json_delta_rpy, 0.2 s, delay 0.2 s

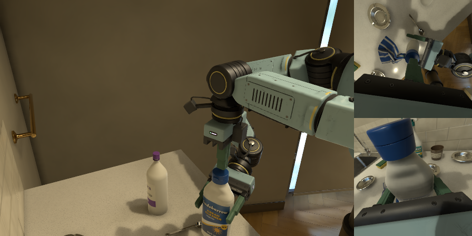R 438 -145 1062, 83 44 -34, 47 -89 0, 78. L 418 -154 1193, 0 -1 -100, -88 -47 1, 0. Camera 760 305 1588, -39 -81 -44, -90 44 0

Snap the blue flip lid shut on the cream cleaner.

{"right": {"position": {"x": -4.2, "y": -45.8, "z": 0.1}, "rotation": {"roll": 0.1, "pitch": 0.0, "yaw": -3.7}, "grip": 0.62}, "left": {"position": {"x": -6.4, "y": 16.2, "z": 13.6}}}
